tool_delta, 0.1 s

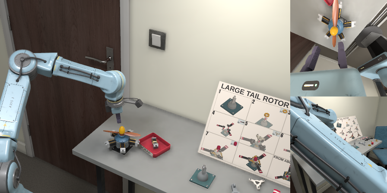R -88 919 1247, 10 99 11, 14 9 -99, 50. Camera 1092, 1 54 84, 100 -2 0

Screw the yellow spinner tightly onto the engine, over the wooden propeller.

R494504487507513461500
